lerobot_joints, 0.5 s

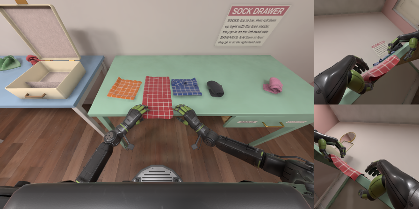R joints 18 53 -64 98 52 37 -8, 449 -123 176, 65 60 -47, 35 31 88, 59, tips 15 10 124, 21 84 125, 4 84 125, -13 84 122, -28 87 110. L joints -10 19 -16 107 114 -21 -98, 443 67 187, 64 -54 -54, -41 35 -84, 41, tips 15 -19 124, 21 -73 125, 4 -77 124, -13 -75 122, -27 -76 109. Torso joints 397. Base. Head 0 52. Camera 97 -1 721, 62 0 -79, 0 -100 0
{"right_j1.pos": 18.2, "right_j2.pos": 52.5, "right_j3.pos": -64.4, "right_j4.pos": 98.1, "right_j5.pos": 51.8, "right_j6.pos": 36.9, "right_j7.pos": -7.6, "right_grip.pos": 61, "right_thumb_x.pos": 14.8, "right_thumb_y.pos": 10.0, "right_thumb_z.pos": 124.2, "right_index_x.pos": 20.6, "right_index_y.pos": 83.9, "right_index_z.pos": 125.3, "right_middle_x.pos": 3.9, "right_middle_y.pos": 83.7, "right_middle_z.pos": 125.4, "right_ring_x.pos": -13.0, "right_ring_y.pos": 84.4, "right_ring_z.pos": 121.9, "right_little_x.pos": -27.8, "right_little_y.pos": 86.9, "right_little_z.pos": 109.6, "left_j1.pos": -10.1, "left_j2.pos": 18.9, "left_j3.pos": -15.9, "left_j4.pos": 106.9, "left_j5.pos": 113.9, "left_j6.pos": -20.6, "left_j7.pos": -98.3, "left_grip.pos": 42, "left_thumb_x.pos": 15.2, "left_thumb_y.pos": -19.2, "left_thumb_z.pos": 124.2, "left_index_x.pos": 20.9, "left_index_y.pos": -73.0, "left_index_z.pos": 124.8, "left_middle_x.pos": 4.0, "left_middle_y.pos": -76.8, "left_middle_z.pos": 124.5, "left_ring_x.pos": -12.8, "left_ring_y.pos": -75.1, "left_ring_z.pos": 121.8, "left_little_x.pos": -27.5, "left_little_y.pos": -76.5, "left_little_z.pos": 109.3, "t1.pos": 396.8, "forward.pos": 0.0, "left.pos": 0.0, "turn_left.pos": 0.0, "pan.pos": 0.0, "tilt.pos": 52.0}

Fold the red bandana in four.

{"right_j1.pos": 18.2, "right_j2.pos": 52.5, "right_j3.pos": -64.4, "right_j4.pos": 98.1, "right_j5.pos": 51.8, "right_j6.pos": 36.9, "right_j7.pos": -7.6, "right_grip.pos": 62, "right_thumb_x.pos": 14.9, "right_thumb_y.pos": 9.7, "right_thumb_z.pos": 124.2, "right_index_x.pos": 21.0, "right_index_y.pos": 83.6, "right_index_z.pos": 125.3, "right_middle_x.pos": 3.9, "right_middle_y.pos": 83.6, "right_middle_z.pos": 125.4, "right_ring_x.pos": -12.9, "right_ring_y.pos": 84.0, "right_ring_z.pos": 121.9, "right_little_x.pos": -27.7, "right_little_y.pos": 86.9, "right_little_z.pos": 109.6, "left_j1.pos": -7.3, "left_j2.pos": 27.5, "left_j3.pos": -23.5, "left_j4.pos": 111.1, "left_j5.pos": 108.8, "left_j6.pos": -10.0, "left_j7.pos": -87.0, "left_grip.pos": 39, "left_thumb_x.pos": 15.5, "left_thumb_y.pos": -24.8, "left_thumb_z.pos": 124.1, "left_index_x.pos": 20.9, "left_index_y.pos": -72.8, "left_index_z.pos": 125.6, "left_middle_x.pos": 4.0, "left_middle_y.pos": -75.8, "left_middle_z.pos": 125.3, "left_ring_x.pos": -12.8, "left_ring_y.pos": -71.1, "left_ring_z.pos": 121.8, "left_little_x.pos": -27.5, "left_little_y.pos": -73.0, "left_little_z.pos": 108.8, "t1.pos": 396.9, "forward.pos": 0.0, "left.pos": 0.0, "turn_left.pos": 0.0, "pan.pos": 0.0, "tilt.pos": 52.0}
